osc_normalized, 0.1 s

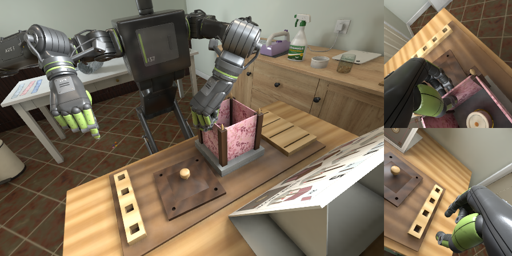R 452 -319 1027, 0 0 -100, 100 -1 0, 17, tips 15 24 125, 15 69 125, 6 43 74, -10 40 66, -22 39 60. L 543 -38 975, -4 16 -99, 11 98 15, 3, tips 16 -38 124, 22 -57 123, 3 -55 121, -10 -40 66, -21 -39 59. Base. Camera 911 -247 1277, -75 31 -59, 46 88 -12

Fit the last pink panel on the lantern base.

[0.000, 0.000, 0.000, 0.000, 0.000, 0.000, 0.64, 0.000, 0.000, 0.000, 0.000, 0.000, 0.000, 0.000, 0.000, 0.000, 0.000, 0.000, 0.000, 0.000, 0.000, 0.000, 0.000, -0.005, 0.008, 0.000, 0.000, 0.000, 0.78, -0.001, 0.048, 0.000, 0.000, -0.034, -0.001, -0.006, -0.033, 0.005, 0.000, 0.000, 0.000, 0.000, 0.000, 0.000, 0.000, 0.000, 0.000]
